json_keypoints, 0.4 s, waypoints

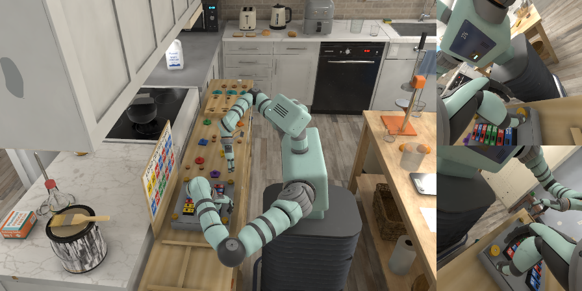R 355 -130 977, 0 0 -100, -14 99 0, 38, tips 10 14 104, 21 63 105, 6 66 105. L 356 168 977, 1 0 -100, 83 56 0, 38, tips 16 -13 104, 20 -65 106, 5 -64 105. Base. Camera 217 1114 2012, 12 -80 -58, -99 -12 -4
{"right": {"points": [354.3, -129.8, 1097.0, 358.7, -158.8, 977.1, 350.5, -101.8, 976.8], "thumb": [9.7, 14.5, 103.7], "index": [20.7, 62.9, 104.7], "middle": [5.7, 66.3, 105.1]}, "left": {"points": [355.0, 168.0, 1097.0, 380.0, 184.2, 977.2, 331.7, 151.4, 976.9], "thumb": [16.4, -13.4, 104.3], "index": [19.5, -64.8, 105.7], "middle": [5.3, -64.1, 105.0]}, "base": [0.0, 0.0, 0.000]}

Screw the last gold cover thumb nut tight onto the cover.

{"right": {"points": [352.8, -201.1, 1127.3, 348.2, -230.2, 1007.4, 357.3, -172.7, 1007.2], "thumb": [11.7, 13.7, 104.0], "index": [20.5, 63.6, 104.6], "middle": [5.8, 65.2, 105.1]}, "left": {"points": [354.2, 240.8, 1127.2, 369.1, 266.4, 1007.3, 339.4, 215.9, 1007.2], "thumb": [13.5, -13.5, 104.3], "index": [20.1, -65.1, 105.7], "middle": [5.4, -65.2, 104.9]}, "base": [-0.1, -0.2, 0.000]}
